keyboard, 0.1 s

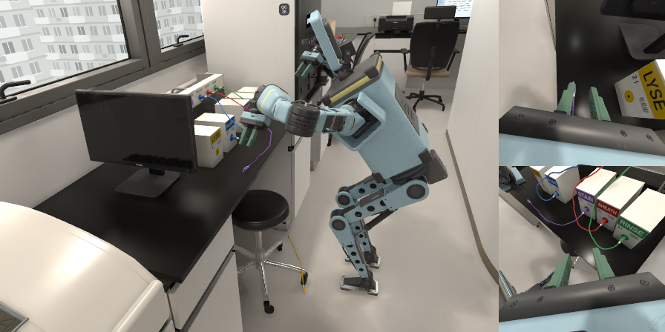R 235 420 1818, -61 69 -38, -53 0 85, 40. L -46 549 1276, -42 72 -56, -80 0 60, 27. Base. Camera 1504, -3 45 89, 100 6 0

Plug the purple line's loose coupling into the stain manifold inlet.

L> a1 f14 s5 q3
